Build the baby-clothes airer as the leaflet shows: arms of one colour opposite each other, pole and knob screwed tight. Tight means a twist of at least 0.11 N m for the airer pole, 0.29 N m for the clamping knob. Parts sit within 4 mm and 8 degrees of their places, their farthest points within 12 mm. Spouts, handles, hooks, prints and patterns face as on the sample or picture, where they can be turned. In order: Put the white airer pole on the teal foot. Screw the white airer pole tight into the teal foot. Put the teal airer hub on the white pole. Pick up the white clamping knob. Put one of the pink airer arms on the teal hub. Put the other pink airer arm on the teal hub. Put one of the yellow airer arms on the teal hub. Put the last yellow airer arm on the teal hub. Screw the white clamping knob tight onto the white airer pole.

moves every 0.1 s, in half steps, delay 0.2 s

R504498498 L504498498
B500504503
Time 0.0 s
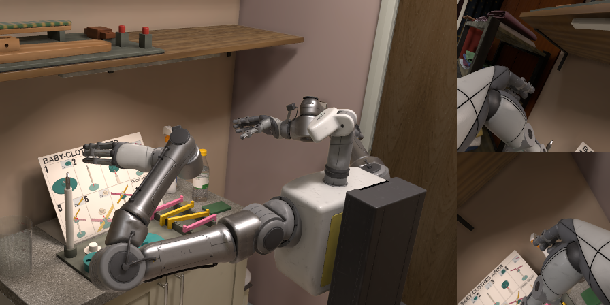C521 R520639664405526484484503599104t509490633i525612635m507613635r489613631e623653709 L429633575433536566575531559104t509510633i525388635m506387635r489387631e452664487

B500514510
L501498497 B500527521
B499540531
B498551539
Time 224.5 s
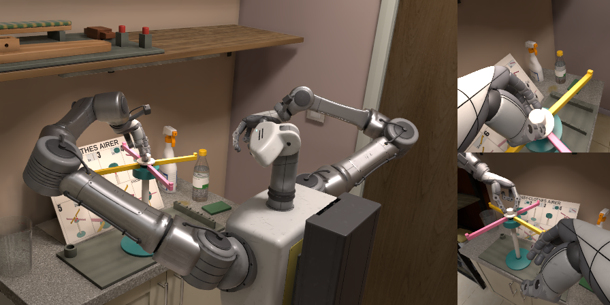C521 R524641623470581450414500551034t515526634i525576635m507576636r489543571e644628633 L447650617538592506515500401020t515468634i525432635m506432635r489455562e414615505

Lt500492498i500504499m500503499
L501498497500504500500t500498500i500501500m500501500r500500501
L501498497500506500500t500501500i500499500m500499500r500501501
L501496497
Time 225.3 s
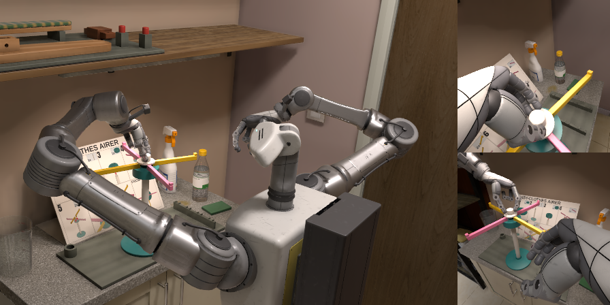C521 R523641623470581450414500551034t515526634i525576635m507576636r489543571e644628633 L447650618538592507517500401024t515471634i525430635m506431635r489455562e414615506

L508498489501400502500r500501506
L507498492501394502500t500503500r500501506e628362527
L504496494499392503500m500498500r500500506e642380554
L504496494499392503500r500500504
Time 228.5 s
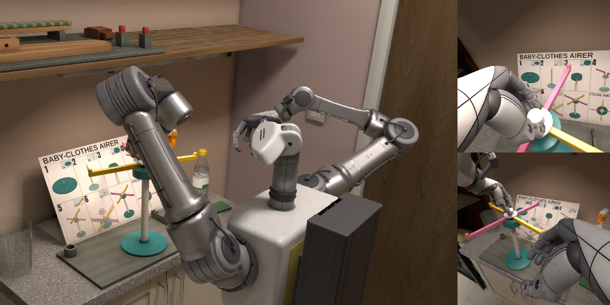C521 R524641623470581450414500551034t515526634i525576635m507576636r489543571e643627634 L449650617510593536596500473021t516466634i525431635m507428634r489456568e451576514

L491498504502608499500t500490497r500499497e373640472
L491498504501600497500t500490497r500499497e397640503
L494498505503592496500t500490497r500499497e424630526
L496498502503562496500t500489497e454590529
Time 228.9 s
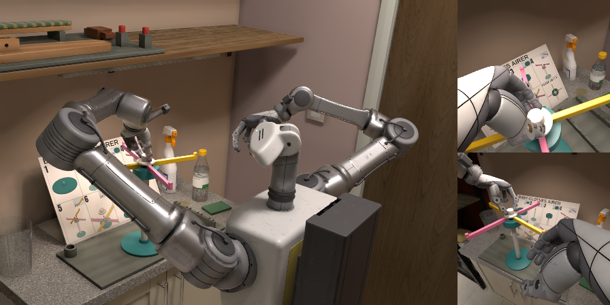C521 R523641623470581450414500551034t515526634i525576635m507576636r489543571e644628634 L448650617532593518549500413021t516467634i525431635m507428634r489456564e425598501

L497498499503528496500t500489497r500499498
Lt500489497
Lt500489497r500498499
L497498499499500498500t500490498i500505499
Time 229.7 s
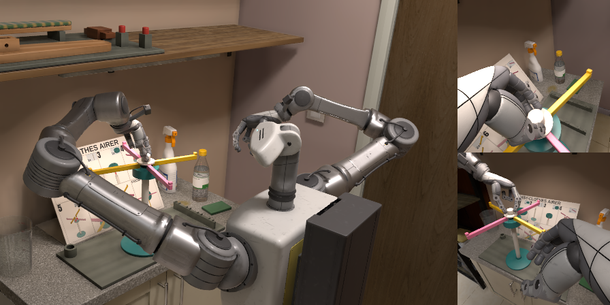C521 R524641623470581450414500551034t515526634i525576635m507576636r489543571e644627633 L448650617538592506513500401021t516468634i526432635m507429634r489454560e414616505

L500494496500474500500t500500499i500499500m500498500
L500496491500444500500t500501500i500497500m500497500e534426470
L506496488500418500500t499505499i500493500m500494500r500501502
L508496489501404502500t499506500m500495501r500502505
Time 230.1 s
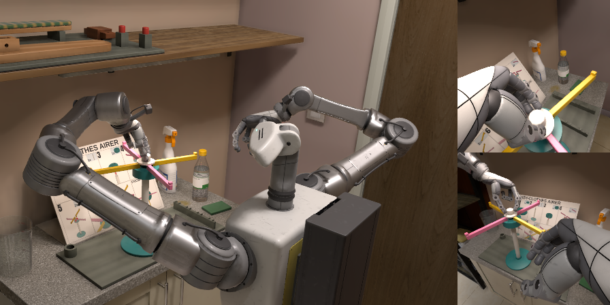C521 R523641623470581450414500551034t515526634i525576635m507576636r489543571e644627633 L447649618538592509524500403026t515470634i525430635m507427634r489454561e415615505

L509498491501396502500t499505500m500497501r500502507
L507498492499394503500i500498500m500500501r500501506e631376545
L505496496499392503500r500500505e639398571
L505496496499392503500
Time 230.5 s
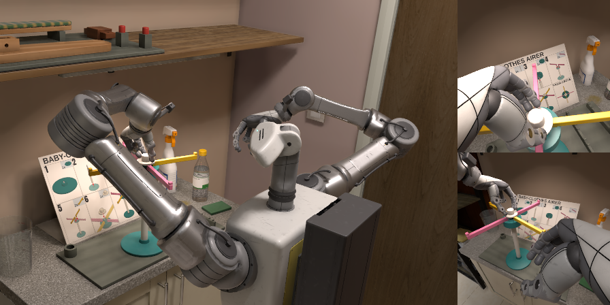C521 R524641622470581450414500551034t515526634i525576635m507576636r489543571e644628633 L448650617525592531579499439037t514476634i525424635m507422635r489457567e431590502

L507498497499392503500t500499500r500500502
L509498496497392504500e619476613
L510500497496392502500r500500501e609500619
L509500500498392501500e591522618
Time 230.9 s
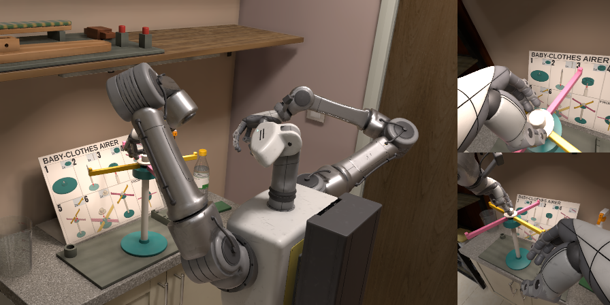C521 R524641623470581450414500551034t515526634i525576635m507576636r489543571e643627634 L448649617497592540600499509037t514476634i525423635m507423635r489456571e456574517

L510502502498402501500
L507504501498416501500
L504504500498446501500
L504502498500476500500
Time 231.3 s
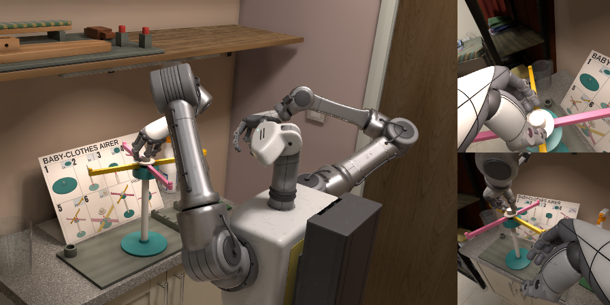C521 R524641623470581450414500551034t515526634i525576635m507576636r489543571e643627634 L449649617472592527569500572036t514475634i525423635m507423635r489456571e474577538

hold
hold
L500498496500504500500m500501500
L499500498500508500500t501496500i500504500m500504500
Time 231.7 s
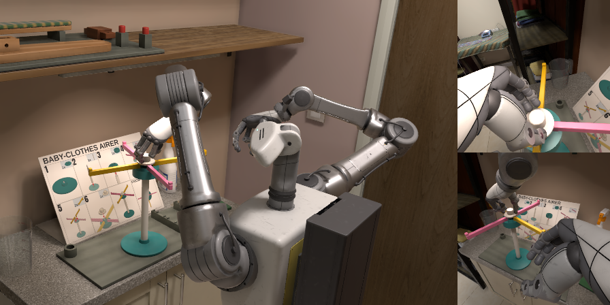C521 R524641623470581450414500551034t515526634i525576635m507576636r489543571e643627634 L449650617467592522555500583036t514475634i525423635m507423635r489456571e476581546

L498500496500508500500m500505500
L500498496500506500500t501496500i500504500m500505500
L502498495500506500500t501497500i500505500m500505500
L501498497500510500500t500497500m500505500
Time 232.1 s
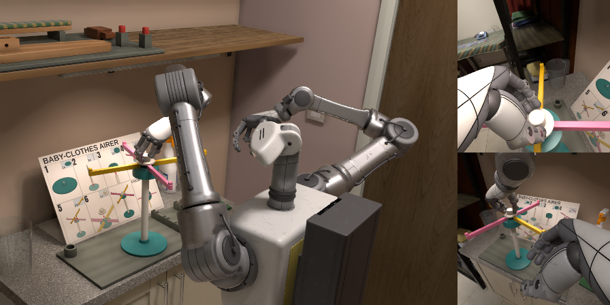C521 R524641623470581450414500551034t515526634i525576635m507576636r489543571e643627634 L448650617468592523559500581030t515472634i525426635m507426635r489456571e476580545

L498498496500532500500t500497500i500505500m500505500
L497498493500558500500t501497500i500505500m500502500
L495498489500582500500t500501500i500502500m500499500e459466420
L494500492500594500500t500495499m500502499r500500499e441472406
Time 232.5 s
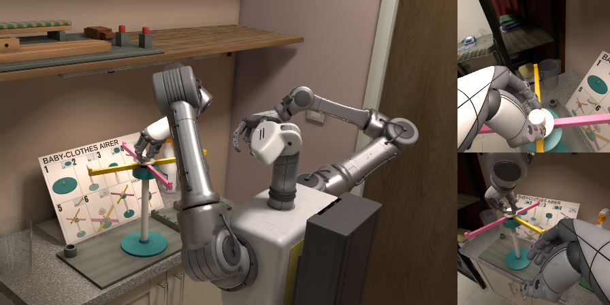C521 R524641623470581450414500551034t515526634i525576635m507576636r489543571e643627634 L449650617472592527571500570023t515470634i525431635m507431635r489456571e475579542

L493500495500600500500t501489497i499503498m500505498r500500497e422488402
L492498497499602498500t501485496i499506498m499507498e401506401
L492498497501602497500t501487496r500500497
L493498499502598499500t501487497i499507498r500500497
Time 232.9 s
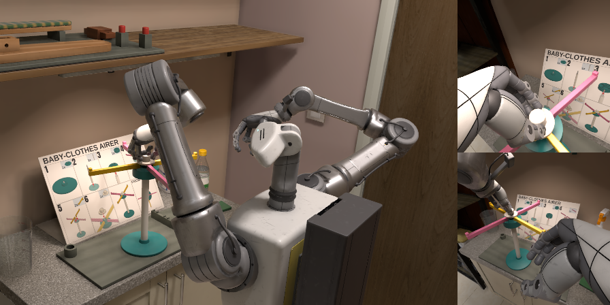C521 R524641623470581450414500551034t515526634i525576635m507576636r489543571e643627634 L448650617495592538599501511021t515469634i525431635m507432635r489456570e463573524

L493498499502590499500t501487497m500506498r500500497
L496498500502576499500t501487497r500500497
L497498499502546499500t501487496r500499497e443546474
Lt500487496r500499497
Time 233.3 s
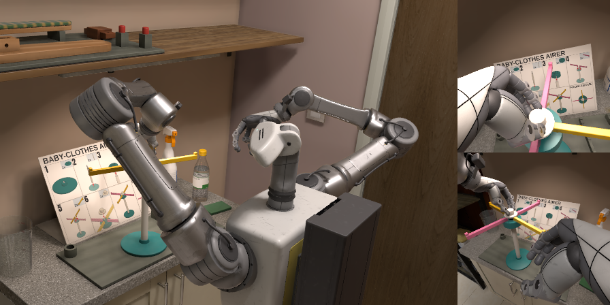C521 R523641623470581450414500551034t515526634i525576635m507576636r489543571e644627633 L448650617521592531582501443020t515468634i525432635m506432635r489456566e436585504

Lt500487496r500499497
Lt500487496r500499497
Lt500487496
R498500496t500498500i500502500m500501499 Lt500490498i499505499m500504499
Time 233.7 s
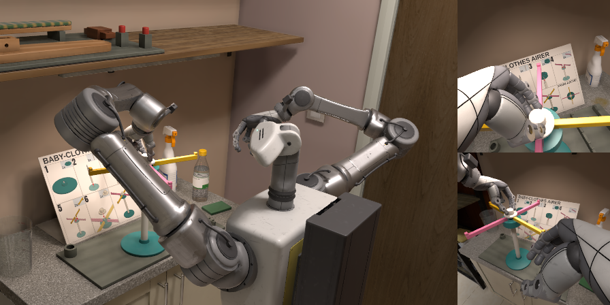C521 R524641623470581450414500551034t515526634i525576635m507576636r489543571e644627633 L448650617524592530577501437020t516468634i525432635m506432635r489455562e434587502

R493514503t499495500i500505500m500505500 L501498497499504498500t500497500i500502500m500501500r500500501
R486534511 L501498497499508498500t500501500i500499500m500499500
R475558521500498500500 L501500497500504500500
R466576530502498499500 L501498497500498500500i500499500m500499500
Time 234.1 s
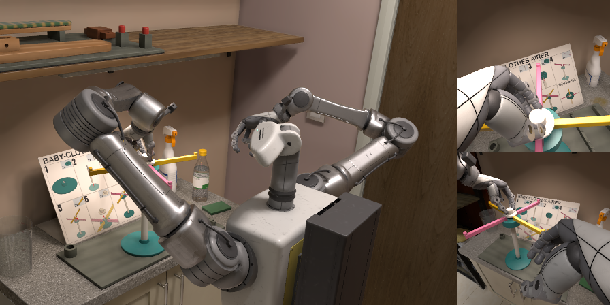C521 R523643623470581450414500551039t514523634i525579635m507579635r489543571e644627634 L448650617525592529576500435021t515469634i525431636m506432635r489455561e433587502

R461590534 L504496498498492501500t500501500i500499500m500499500
R455596535 L504494498495486504500t500503500i500497500m500497500
R449596532 L504494498492480506500t499506500i500494500m500493500r500501503
R442596526500500500500 L504496498488476508500t499504500m500493500r500501506
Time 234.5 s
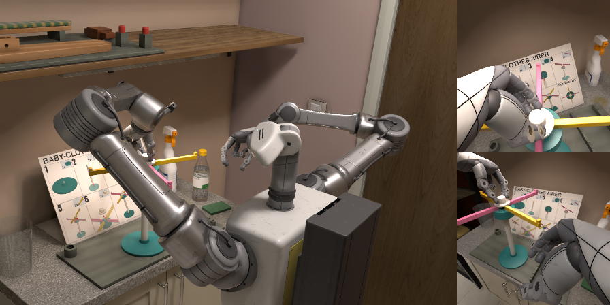C521 R515659630471582450413500550043t514521634i525580635m507581636r489543571e639627639 L448650617524593529578500437024t515470634i525430636m506430635r489455562e434587503

R434592519498500501500 L504498498486474509500m500495500r500502507
R426590513497500504500 L502498499485472510500m501499500r500501506
R419584508495502504500 L504498498485472510500
R417580503495504504500 L504498498484470508500r500500502e553480550
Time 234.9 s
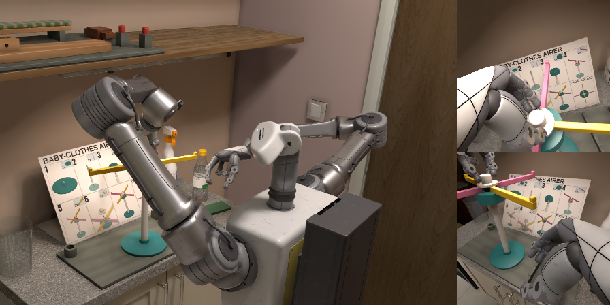C521 R503679636472581448413501549043t514521634i525580635m507581636r489543571e627628652 L448649617514596525587500451035t514475634i525424636m506423635r489456568e441582508

R415578499495504504500 L504498498486470507500
R412576498495502504500e398544560 L504498500485472505500
R410574493494502505500e389542551 L503498501483472506500
R406568485494502505500 L502500499482472504500
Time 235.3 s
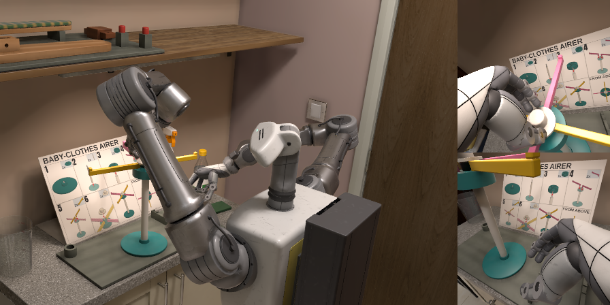C521 R486696636469577445413501550043t514521634i525581635m507581636r489543571e609636667 L448649617505599516596500471035t514475634i525424636m507424635r489457571e451577517

R403556474495502504500 L502502499484474503500
R402544463497502504500 L502502499487476502500
R413532458497502504500 L501502497489482501500
R428522457 L501500497492486502500
